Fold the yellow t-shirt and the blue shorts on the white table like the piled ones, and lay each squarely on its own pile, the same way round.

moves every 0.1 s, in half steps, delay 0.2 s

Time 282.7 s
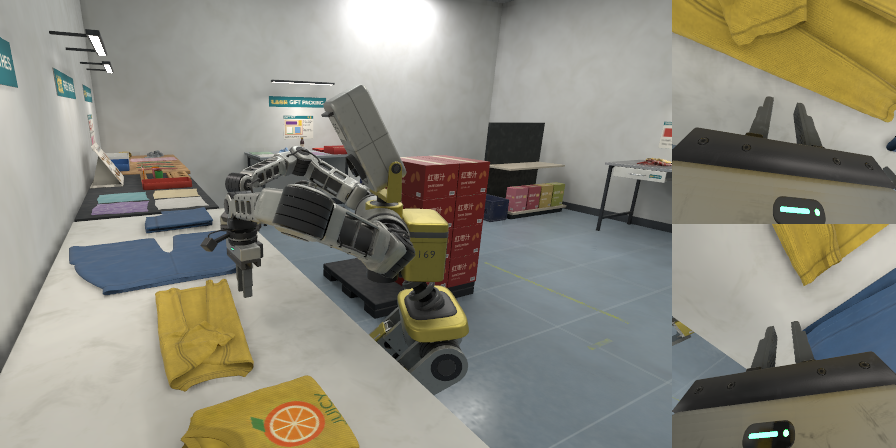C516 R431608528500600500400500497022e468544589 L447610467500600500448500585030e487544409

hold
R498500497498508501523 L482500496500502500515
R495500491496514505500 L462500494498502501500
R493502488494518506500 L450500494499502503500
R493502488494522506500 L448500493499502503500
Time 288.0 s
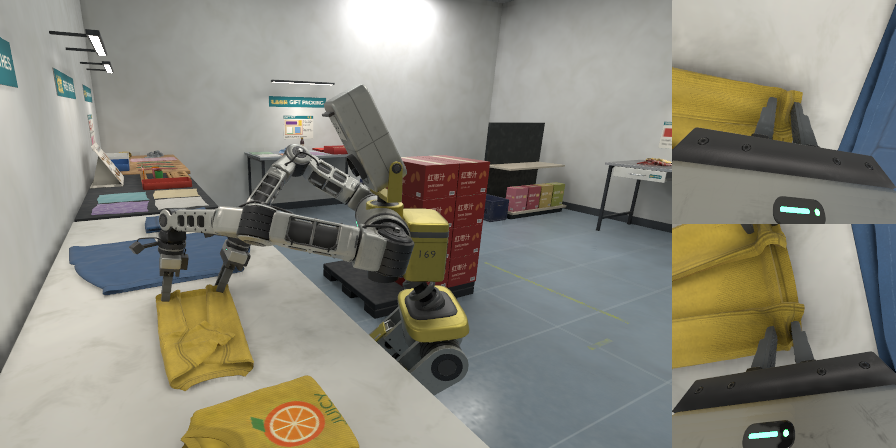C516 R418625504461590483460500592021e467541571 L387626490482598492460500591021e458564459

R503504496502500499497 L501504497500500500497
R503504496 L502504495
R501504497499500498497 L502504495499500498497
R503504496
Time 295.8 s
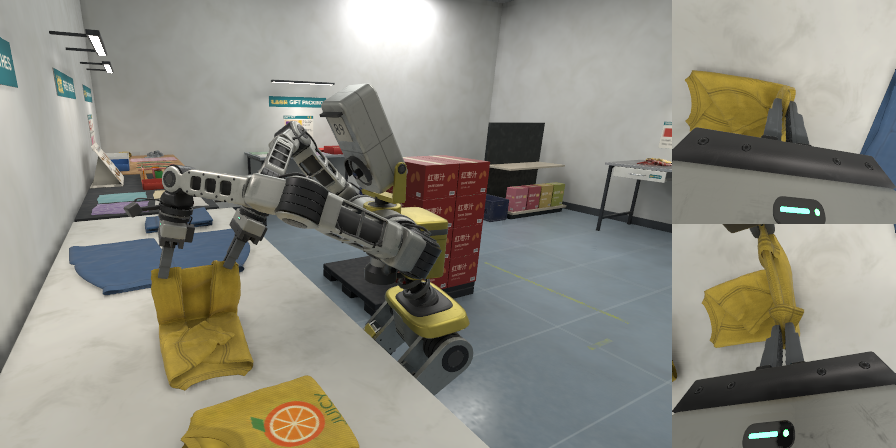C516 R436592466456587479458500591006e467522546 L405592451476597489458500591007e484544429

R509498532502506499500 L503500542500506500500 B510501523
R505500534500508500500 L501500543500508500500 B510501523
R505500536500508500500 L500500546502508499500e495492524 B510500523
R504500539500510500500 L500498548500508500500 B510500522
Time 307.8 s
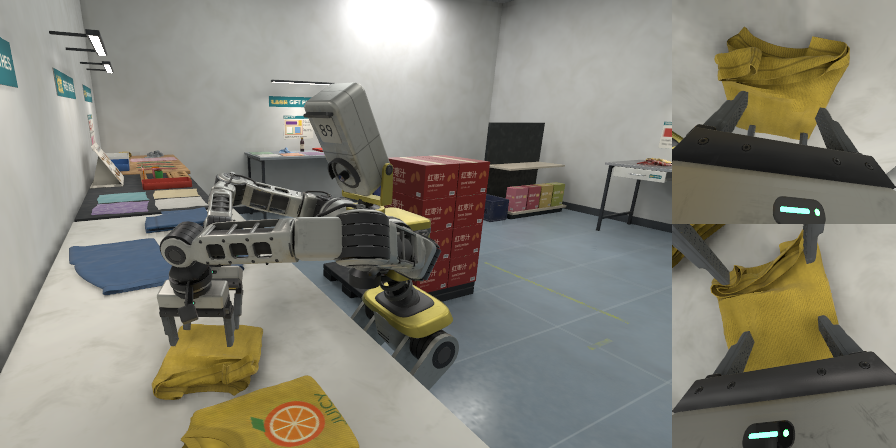C516 R436614433503584446400500496090e422559534 L438610414498597523400499498095e510550393

R500518500 L499518503
R500516500 L500518500
R502516499 L500520500
R502516499 L500522500
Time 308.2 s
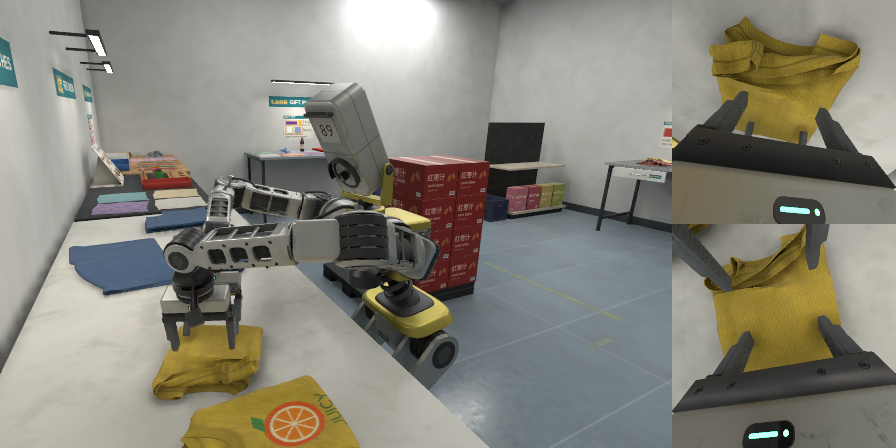C516 R435618433504584446400500492090e421561534 L438614416498597522400500491095e510550393

R500516500 L500522500
R500514500 L500520500
R500512500 L500518500
R500512500 L500516500
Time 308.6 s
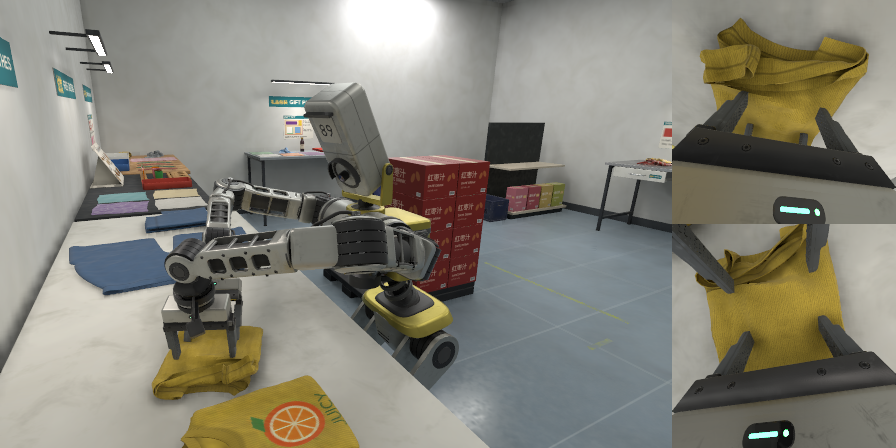C516 R435622433504584446400500492090e421563533 L438618417498597522400500492095e509552393

L500510500
hold
hold
hold
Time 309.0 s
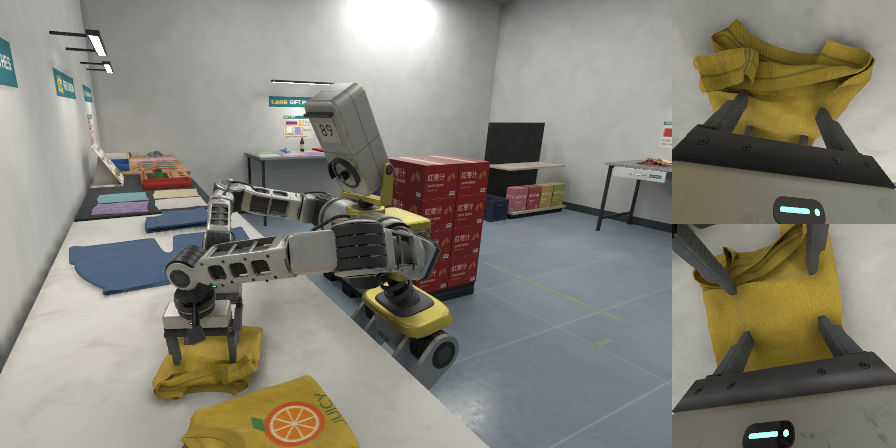C516 R435623433504584446400500492090e421564533 L438621417498597522400500492095e509554392

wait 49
L501500497500500500511
L501502490497500499500
L500504484495500498500
L501504481493500499500
L501504481493500499500
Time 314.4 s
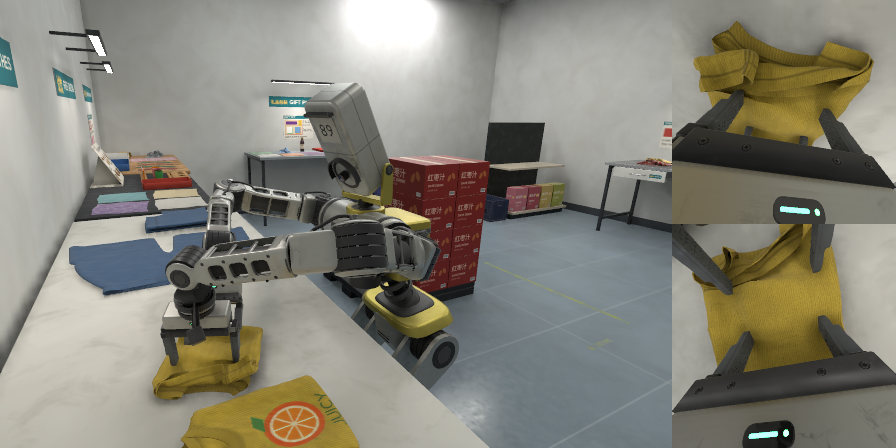C516 R435623433504584446400500492090e421564533 L438621416498598522400500492106e509554392

L503502480495500498500
L503502480495500498500
L502504478493500499500
L502504478491500500500
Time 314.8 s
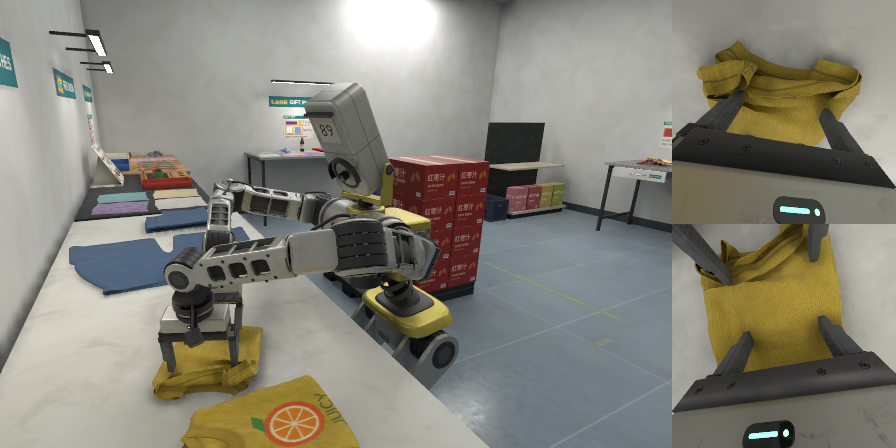C516 R435623433504584446400500492090e421564533 L438622412499599517400500492106e509553392

L502502478491500500500
L502502478491500500500
L502502478493500499500
L502502478492500498500
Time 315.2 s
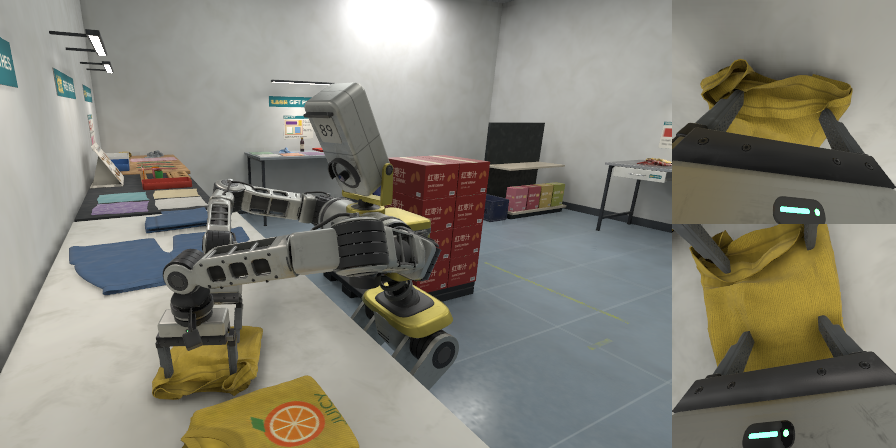C516 R435623433504584446400500492090e421564533 L439622407499599511400500492106e509553392

L501502477490500499500
L501500477490500499500
L501500477493500499500
L502502478493500499500
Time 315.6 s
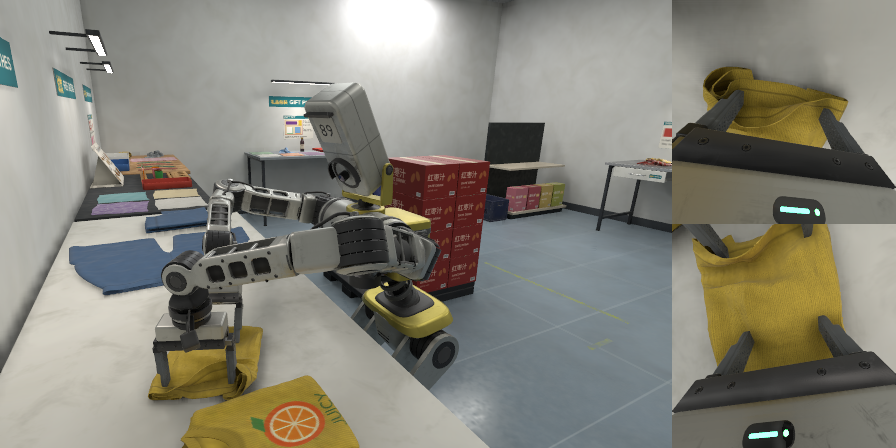C516 R435623433504584446400500492090e421564533 L439623403500600506400500492106e509552392

L503504477
L502502476e506514490
L503502473
L503502473
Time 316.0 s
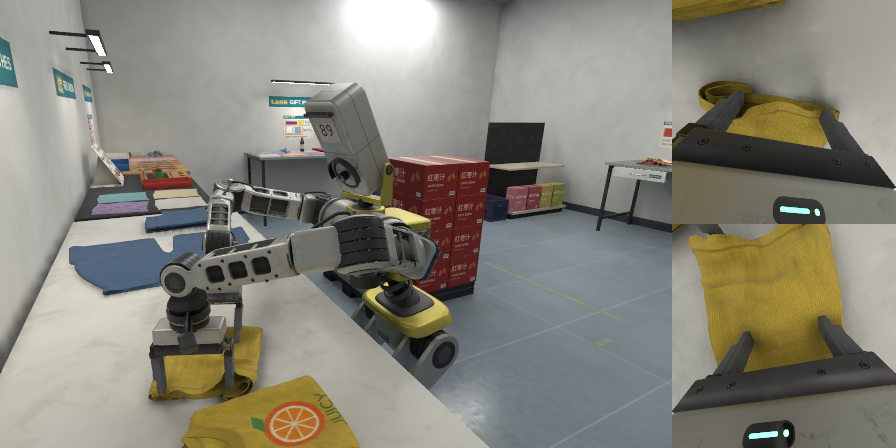C516 R435623433504584446400500492090e421564533 L440623398500600500400500492106e510552392

L502502476
L501502477
L501502481
L501500486
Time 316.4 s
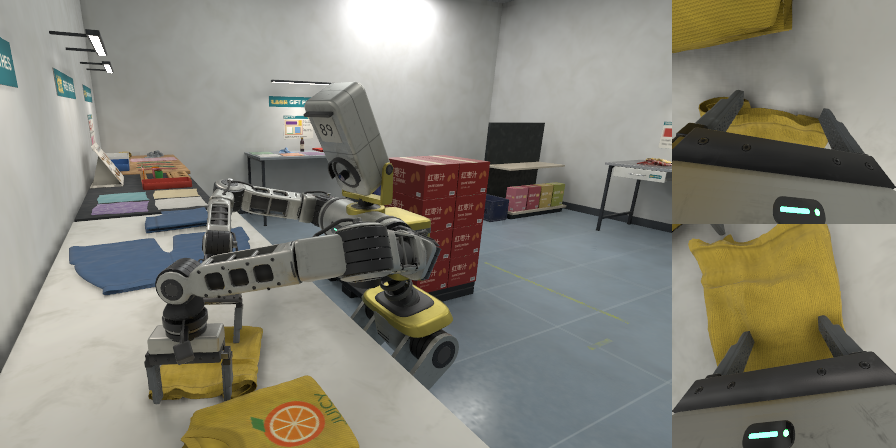C516 R435623433504584446400500492090e421563533 L440623392500600500400500492106e511555391

L500496488
L501492493
L500482496
L500470496
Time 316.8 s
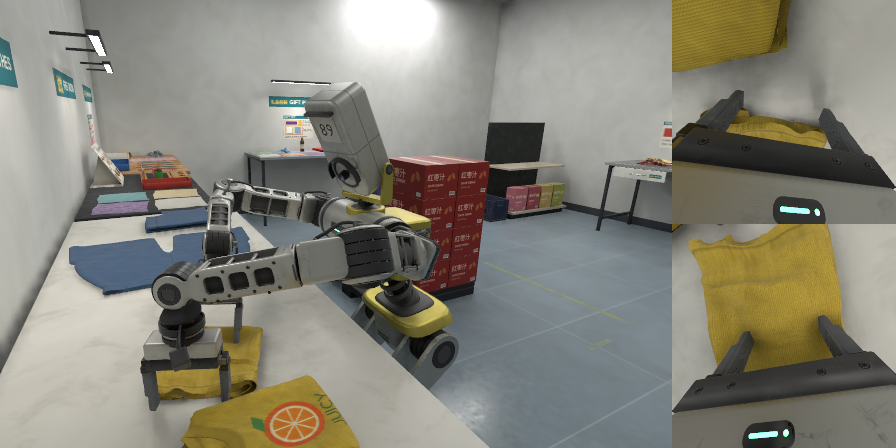C516 R435623433504584446400500492090e421563533 L440623389500600500400500492106e511555390

L500462496
L500456496
L501452497
L500452500
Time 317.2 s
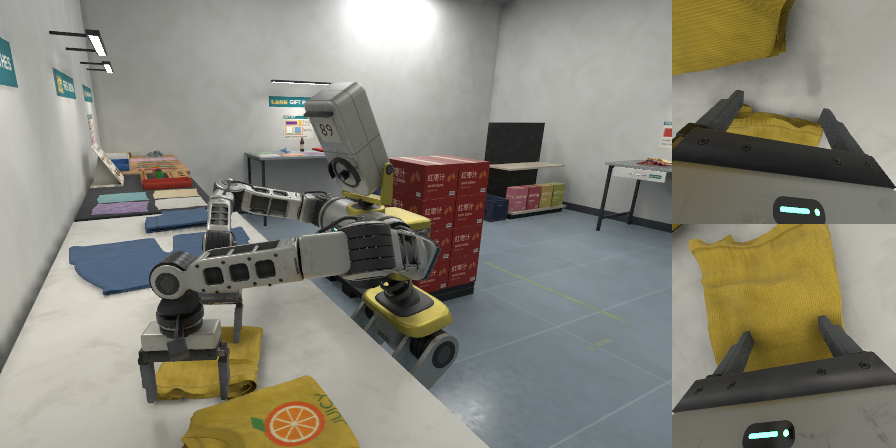C516 R435623433504584446400500492090e421563533 L440618387500600500400500492106e512553391

L500470500
L500490500
hold
hold
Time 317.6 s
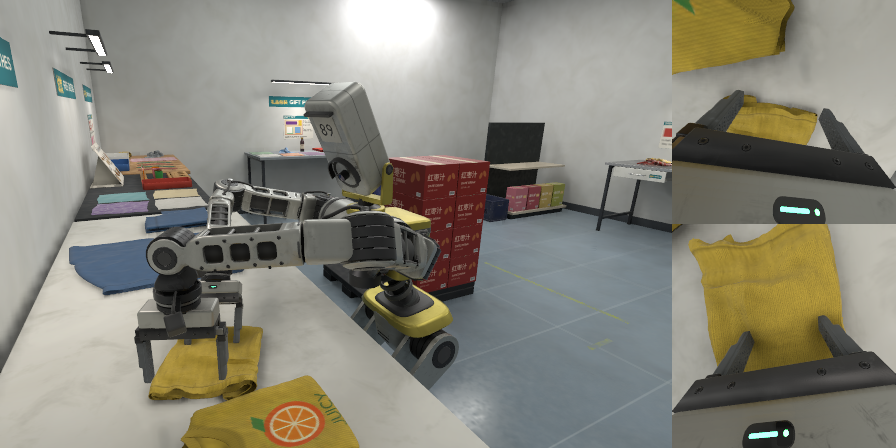C516 R435623433504584446400500492090e421563533 L441608387500600500400500492106e512550392

hold
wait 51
R504502503500494500500
R507502505500488500500
R511502508500486500500
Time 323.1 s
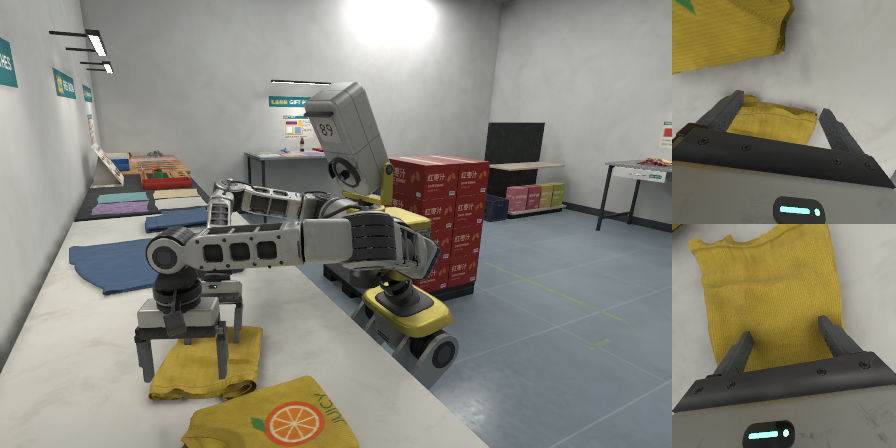C516 R436623433505584446400500491090e421563533 L441608387500600500400500492106e512550392

R513502507500484500500
R514502508500482500500
R512502509502482499500
R514502508502480499500
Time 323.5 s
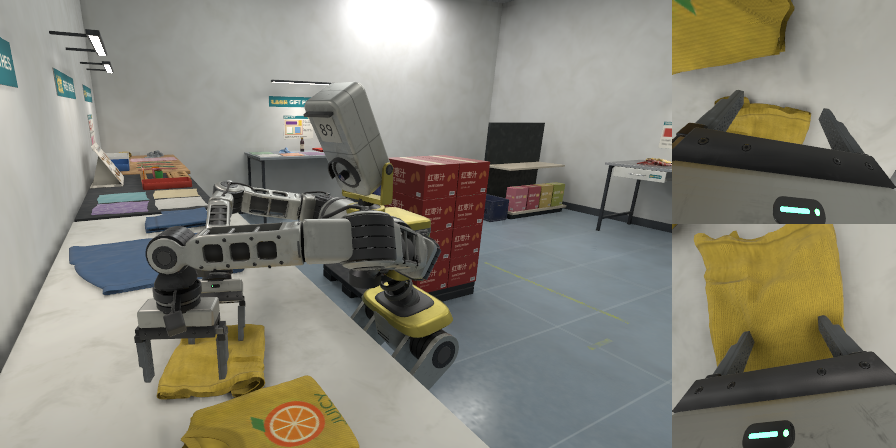C516 R438623435510584446402500481090e420565534 L441608387500600500400500492106e512550392

R514502508500478500500
R514502508500476500500
R515502510500476500500
R517502509502474499500
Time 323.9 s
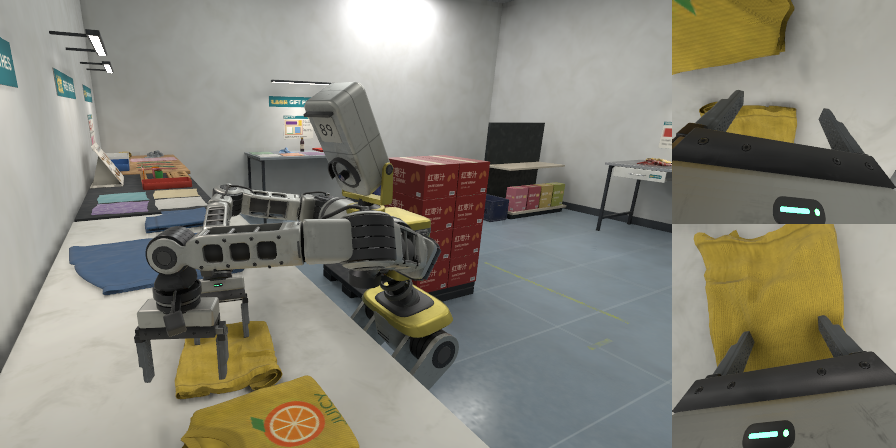C516 R441623436518584448406499466090e420568535 L441609387500600500400500492106e512550392

R518502511502472499500
R518502511500470500500
R516502512500468500500
R518502511500466500500
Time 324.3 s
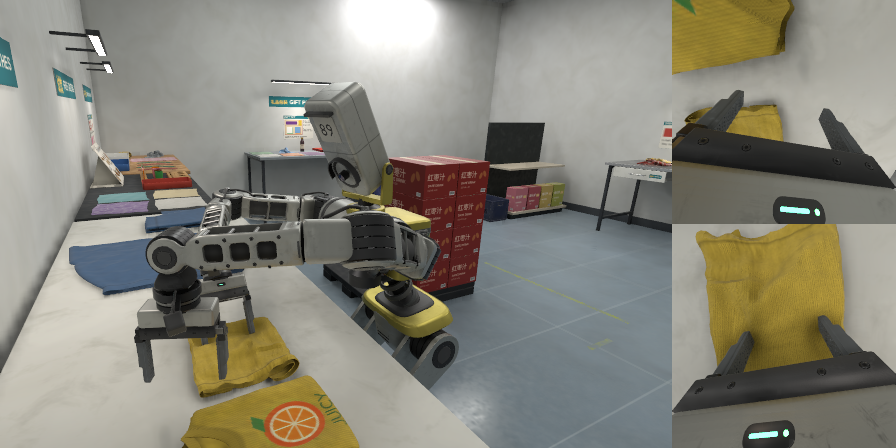C516 R444623438528584453414500449090e419571535 L441609387500600500400500492106e512550392

R520502512500466500500
R520502512500464500500
R519502513502462499500
R519502513502462499500
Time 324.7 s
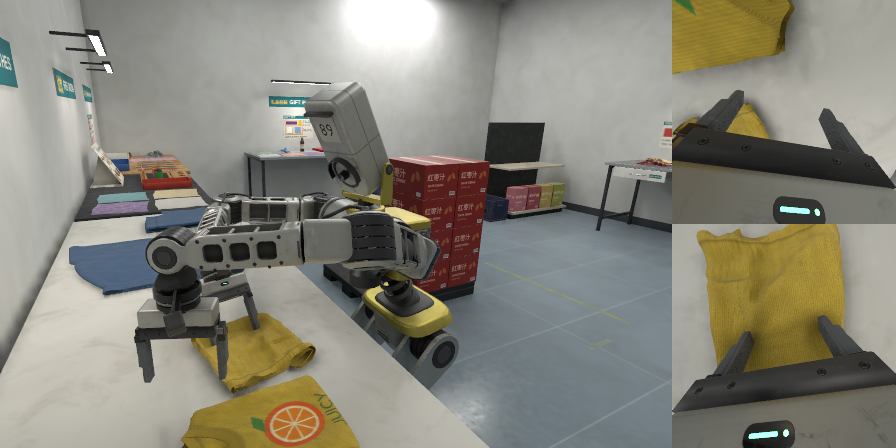C516 R447623440537584460426499432090e419574534 L440609387500600500400500492106e512550392

R520502514500462500500
R520502514500460500500e507502480 Le498500501
R519502513500460500500
R519502513500460500500
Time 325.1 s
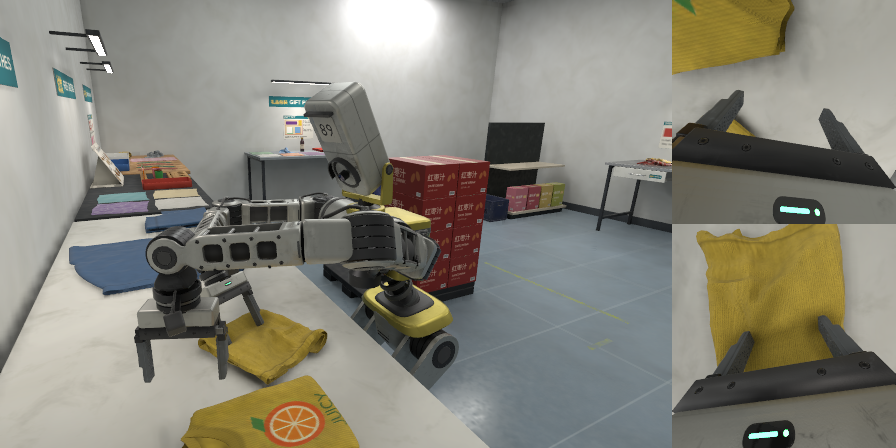C516 R452623443547584473450500413090e420577531 L441609387500600500400500492106e512550392

R520502514500460500500
R519502517500460500500
R518502515500460500500
R520502514502460499500
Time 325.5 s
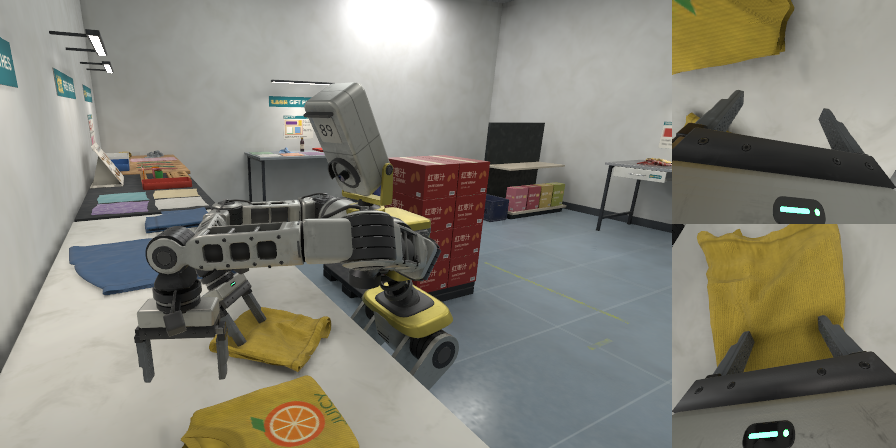C516 R455623446553584487477499403090e422577526 L440608387500600500400500492106e512550392

R520502514502462499500
R520502514500462500500
R518502515500464500500
R518502515500466500500
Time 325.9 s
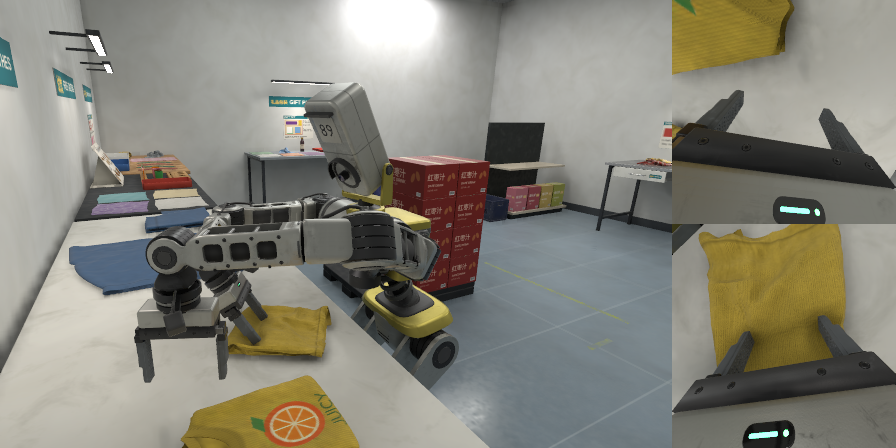C516 R459623449555584503505500400090e424578520 L441609387500600500400500492106e512550392

R517502513500468500500
R519502513500468500500
R520502514500470500500
R518502515500476500500
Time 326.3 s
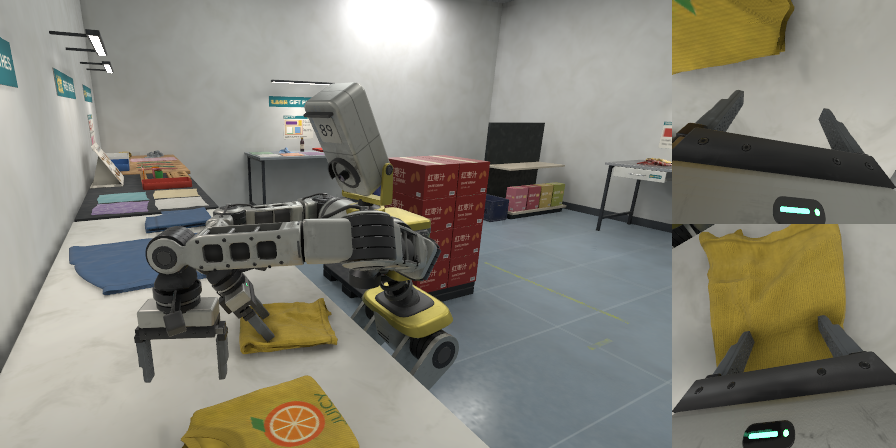C516 R462623452553584514527500404090e426579516 L440609387500600500400500492106e512550392

R517502513500482500500
R519502513500488500500
R518502511
R518500511
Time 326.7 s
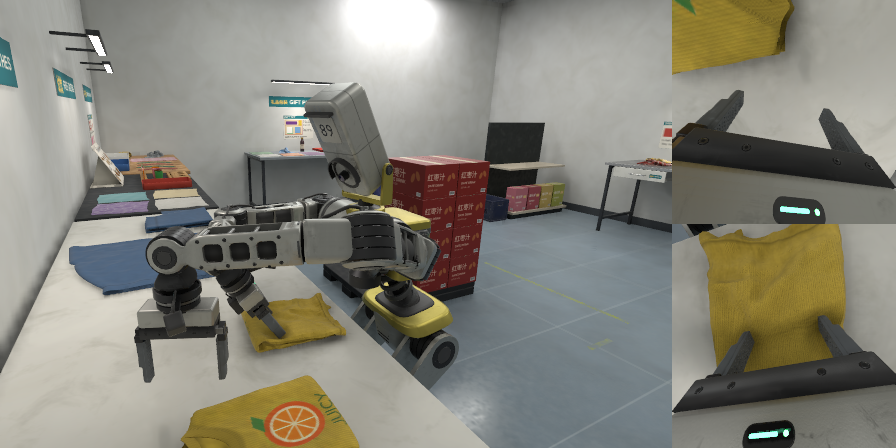C516 R467623455549584524544500410090e428579513 L440609387500600500400500492106e512550392

R518500511
R518502511
R516502512
R515502510e497496502
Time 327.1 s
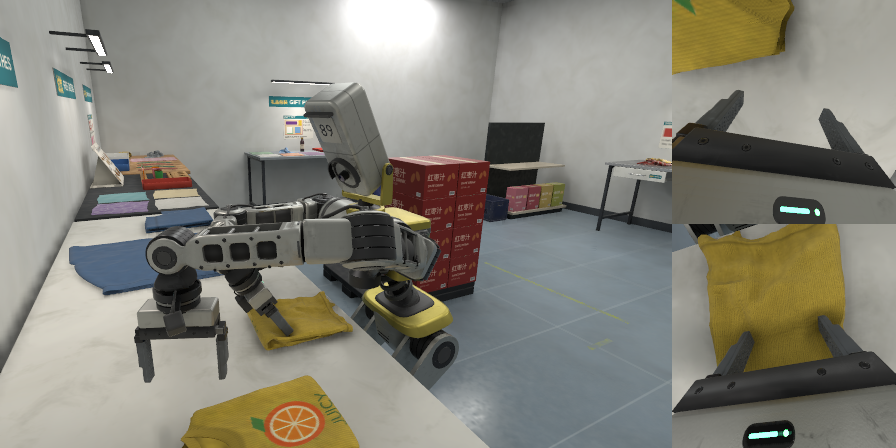C516 R470623457548584524545500411090e427579514 L440609387500600500400500492106e512550392

R515502510e499492503
R515502510e497496504 L500500500
R515502510
R514500508
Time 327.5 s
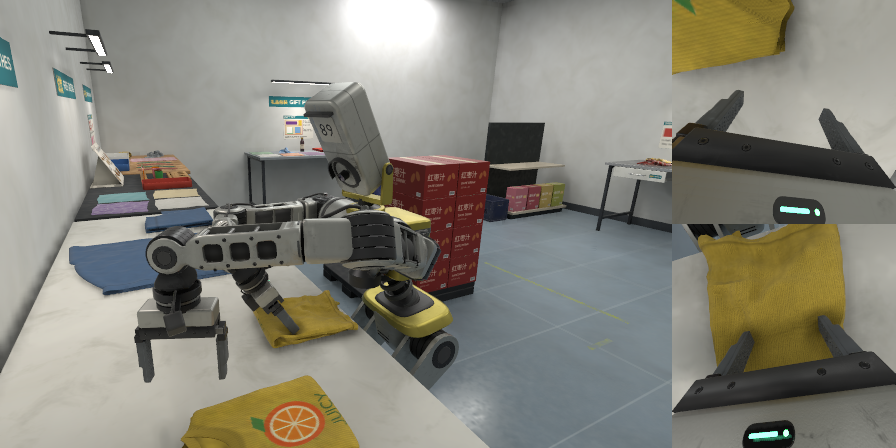C516 R473623459548584524545500411090e427578515 L441609387500600500400500492106e512550392

R514502508
R514502508
R514502508
R513502507
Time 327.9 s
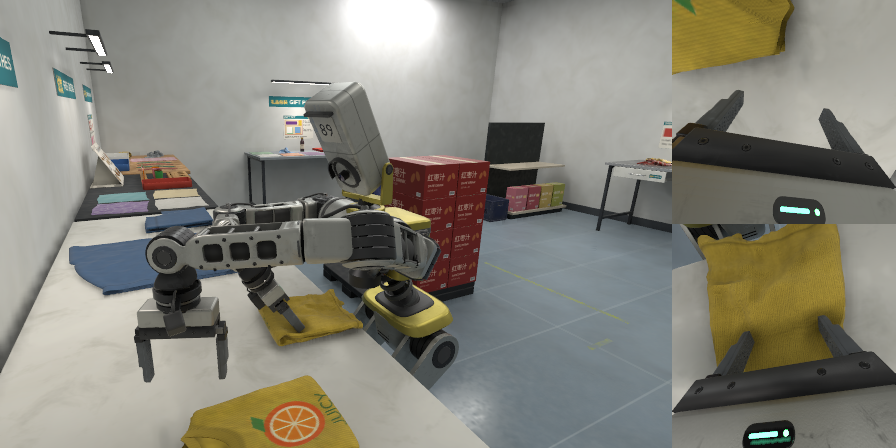C516 R476623461549584524545500411090e426578516 L440608387500600500400500492106e512550392

R511502508
R511500508
R511500508
R511502508
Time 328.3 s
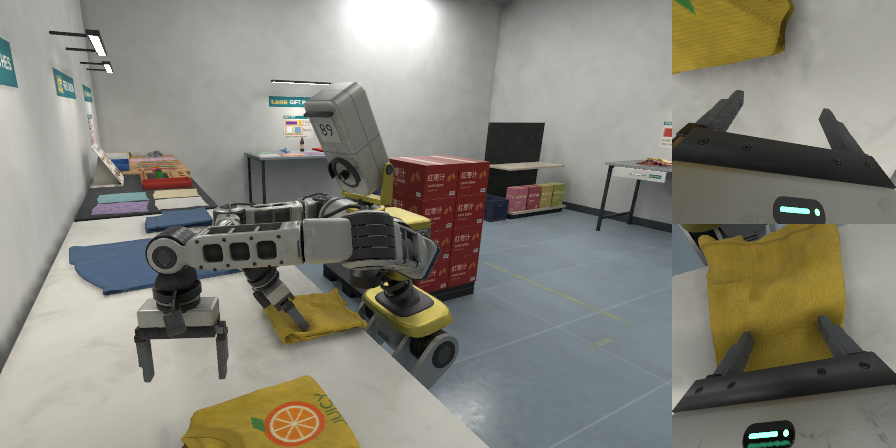C516 R479623462549584524545500411090e426578516 L440608387500600500400500492106e512550392

R508502507
hold
R503502501
hold
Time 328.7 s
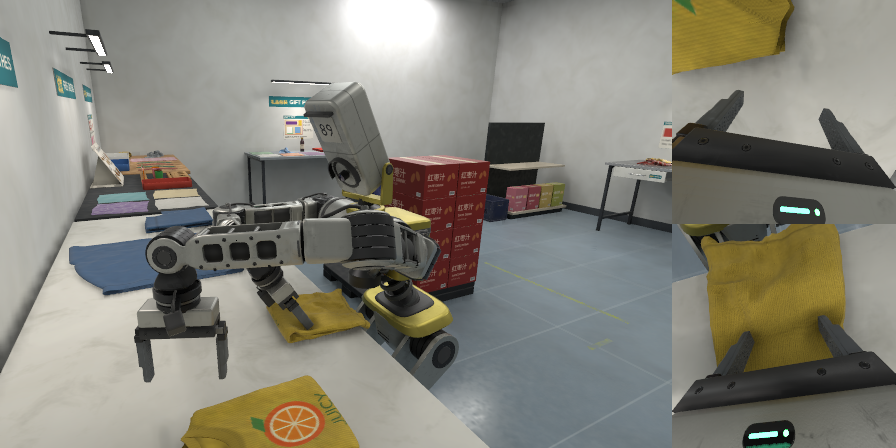C516 R481623464549584524545500411090e426578517 L440608387500600500400500492106e512550392

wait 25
R506502503
R512502505
R512502505
R509500504
R506498503
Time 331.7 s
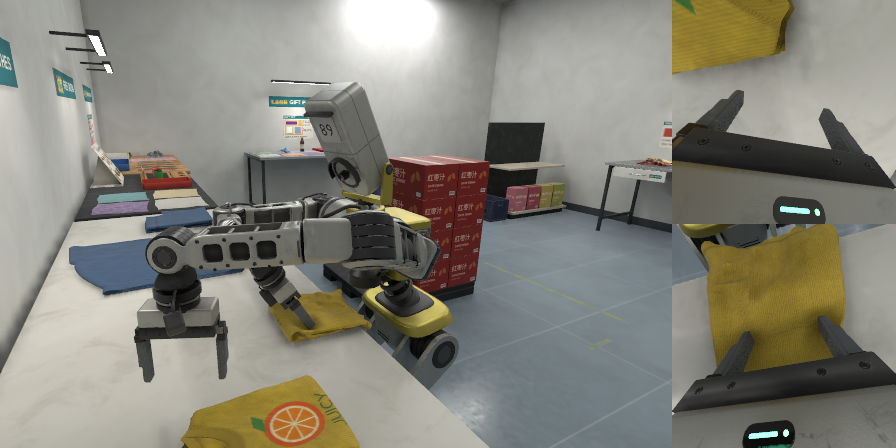C516 R482623464549584524545500411090e426578517 L440608387500600500400500492106e512550392

R503494501
R500482500
R497470499
R497464499
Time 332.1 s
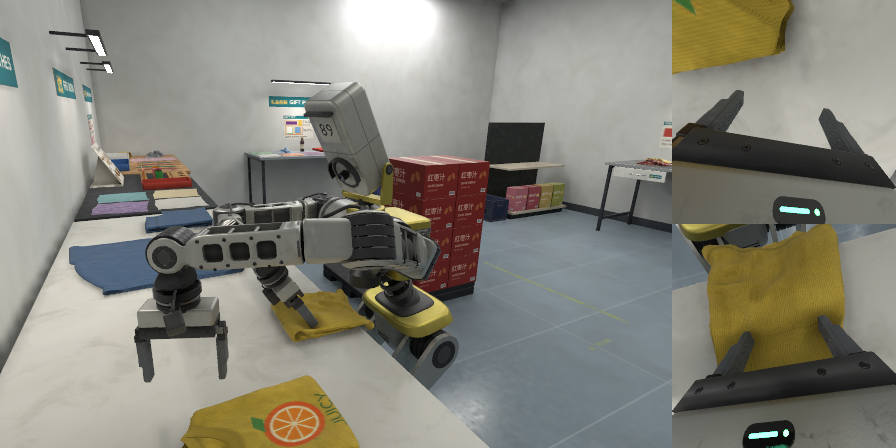C516 R484622465549584524545500411090e426578517 L440608387500600500400500492106e512550392

R496462497501502502500
R493464499502510508500
R487468501502516515500
R480470502502520520500
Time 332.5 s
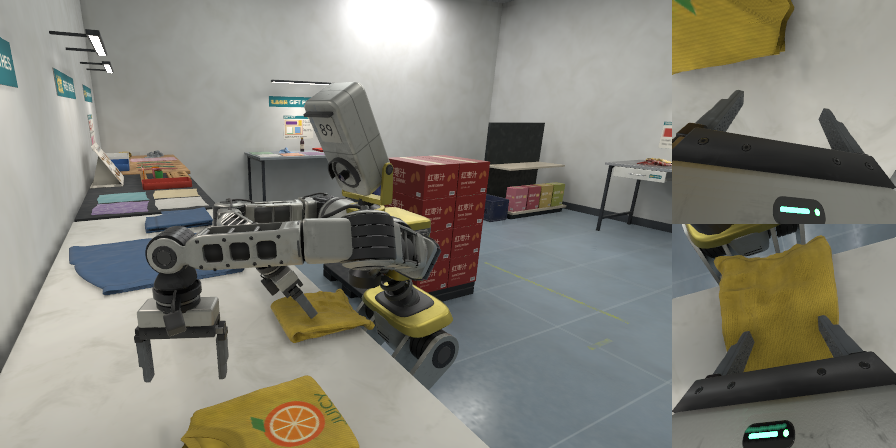C516 R483615465548584524545500411090e426574516 L440608387500600500400500492106e512550392

R474470503502520520500
R469470506502520520500
R467472507502520520500
R480482505
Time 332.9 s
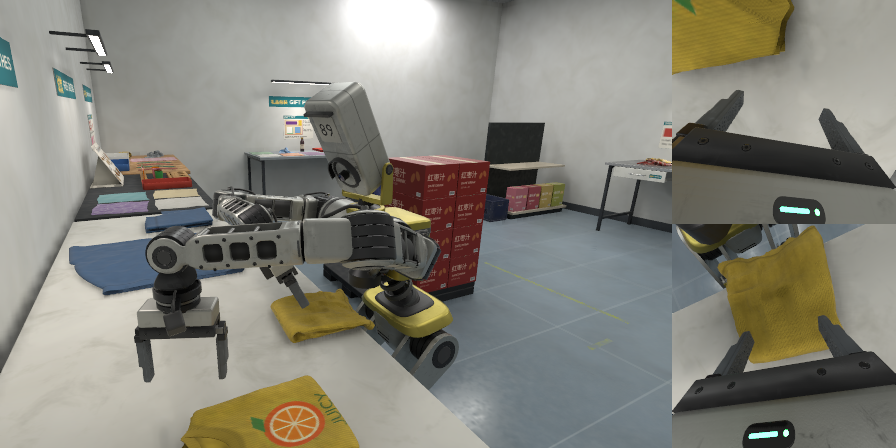C516 R479609465540590519532506405090e426566519 L440608387500600500400500492106e512550392

R492494502500504504500
hold
hold
hold
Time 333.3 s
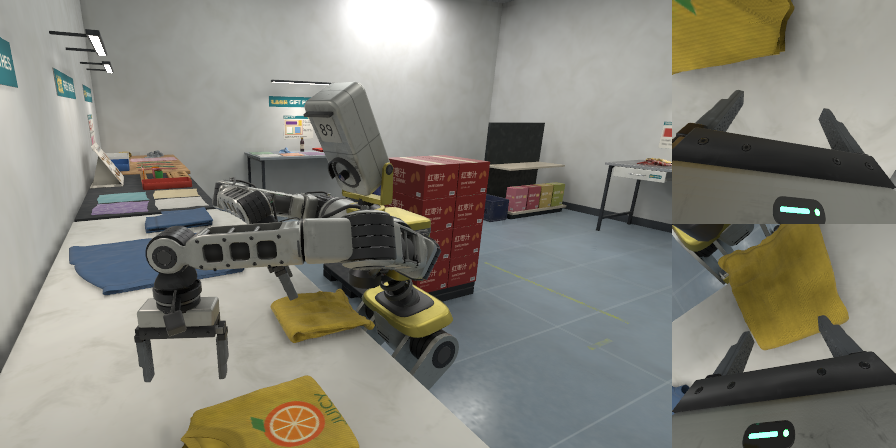C516 R474605466533593517522509403090e425561522 L440608387500600500400500492106e512550392

B495500500
B487500500
B478500500
B470500500
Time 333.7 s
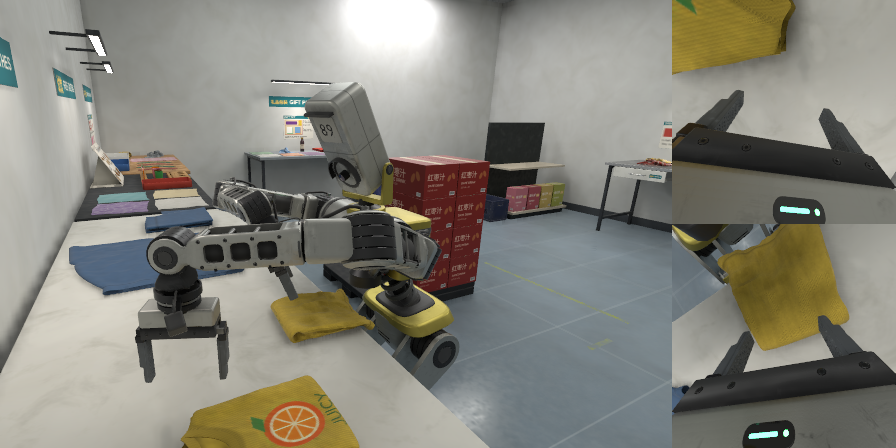C516 R475605467533593517522510403090e426561522 L441609388500600500400500492106e513550392

B461500500
R502500499 B454500500
B447500500
B442500500
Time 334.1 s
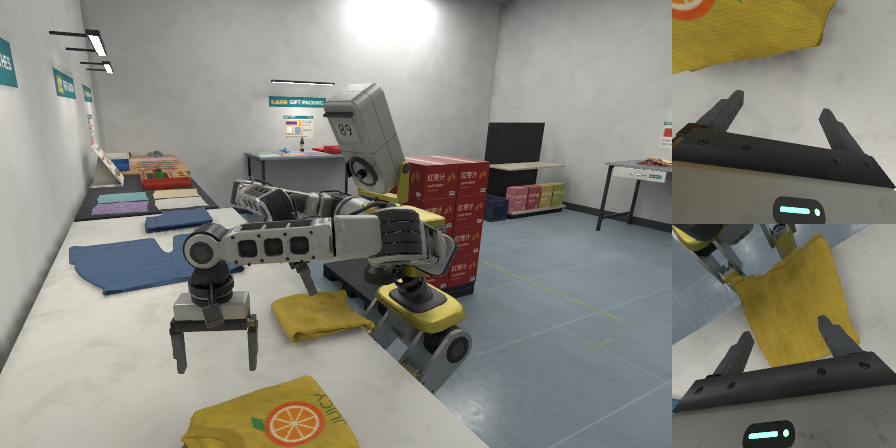C516 R486605472533593517522510403090e437561528 L452609393500600500400500492106e524550398

B437500500
B433500500
B431500500
B430500500
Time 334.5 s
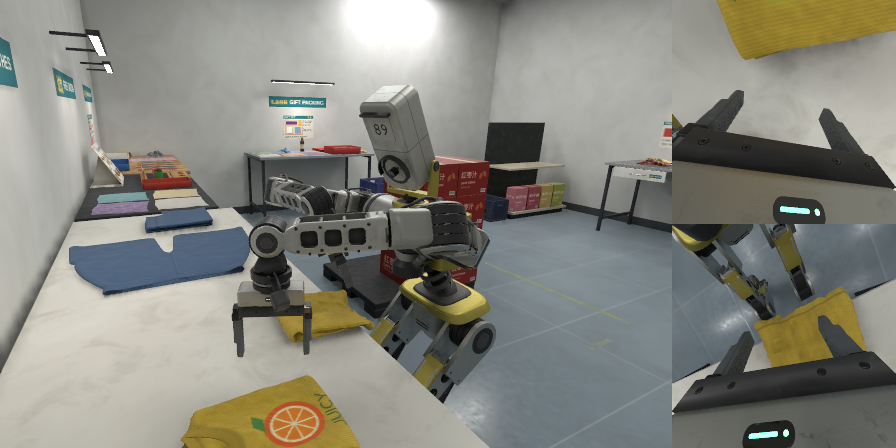C516 R507605484533593517522510403090e459561539 L473608405500600500400500492106e545550409

B430500500
B431500500
B433500501
B437500501
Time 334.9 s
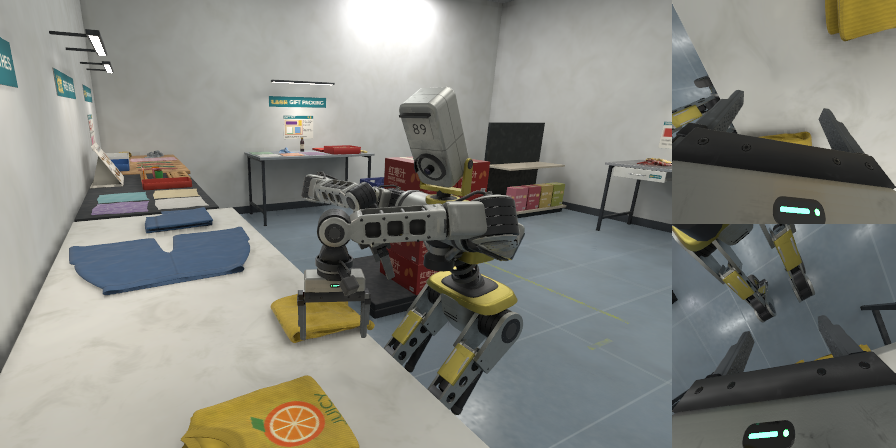C516 R538605500533593517522509403090e485561554 L504608421500600500400500492106e572550424

B441500500
B447500500
B454500500
B461500500
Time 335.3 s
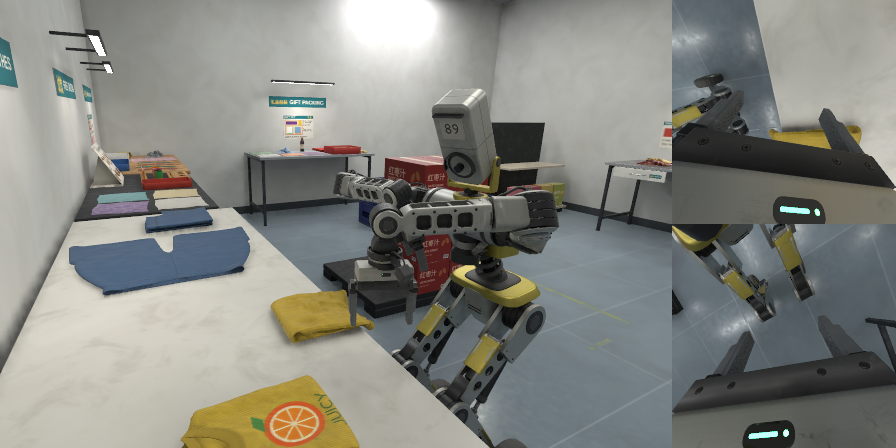C516 R561605512533593517522509403090e510561567 L527608434500600500400500492106e597550437

B469500500
B477500500
B486500500
hold
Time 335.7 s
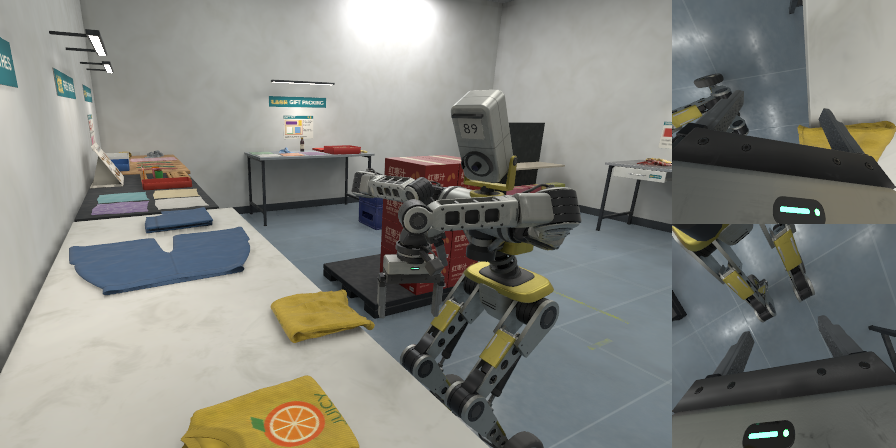C516 R575605520533593517522509403090e525561575 L542608441500600500400500492106e612550445

hold
R497500499500502500520 L500502500500502500504 B500500500
R493498499497506504500 L504498503498512501500
R488498500497512506500 L507494505497522502500
